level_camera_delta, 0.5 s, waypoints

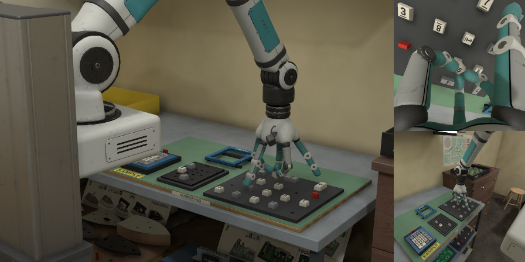R 197 577 1526, 1 100 0, -35 0 94, 15, tips 0 -15 133, 94 -31 144, 9 13 132, -9 12 133, -96 -31 142. Base. Camera 640, 0 29 96, 100 0 0

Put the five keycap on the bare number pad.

R426500534500600501485t500505496i504499497m497497497r503495496l500500500 B500500500
